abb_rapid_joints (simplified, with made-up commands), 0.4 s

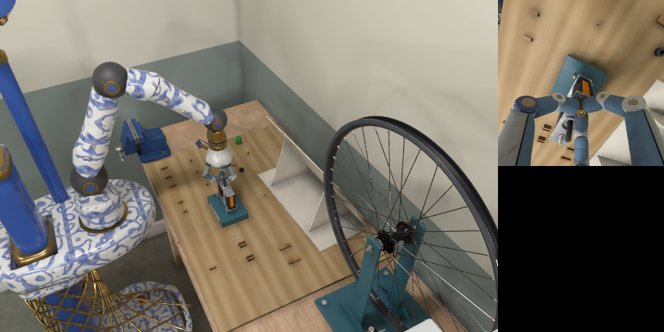R joints 6 19 -3 113 1 49 -7, 461 -62 130, -1 0 -100, 100 -6 -1, 6, tips 0 -11 132, 10 5 132, -9 6 132. Torso joints 582. Base. Camera 127 -1099 1140, 29 69 -66, 90 -42 -4
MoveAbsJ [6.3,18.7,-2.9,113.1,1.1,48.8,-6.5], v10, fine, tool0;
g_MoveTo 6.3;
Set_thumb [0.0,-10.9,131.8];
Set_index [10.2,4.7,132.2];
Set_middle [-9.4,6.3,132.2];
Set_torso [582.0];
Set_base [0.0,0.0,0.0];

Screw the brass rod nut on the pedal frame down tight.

MoveAbsJ [10.9,18.7,2.5,113.1,-1.2,48.7,-32.7], v60, fine, tool0;
g_MoveTo 11.6;
Set_thumb [0.0,-13.8,131.9];
Set_index [12.8,5.8,132.4];
Set_middle [-12.2,8.0,132.4];
Set_base [0.0,0.1,0.0];
